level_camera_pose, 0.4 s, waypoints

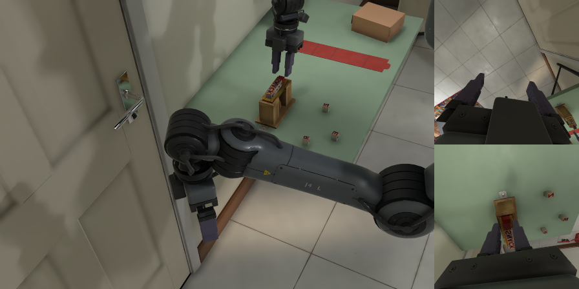R 107 881 1141, -9 98 -16, 87 -1 -50, 28. L -96 753 551, 0 100 0, -26 0 96, 94. Base. Camera 1806, -7 72 70, 100 9 0
R527720535491598484587499450028 L476688388500600500474500596094 B500500500

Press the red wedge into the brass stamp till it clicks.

R527721535500600500587500450028
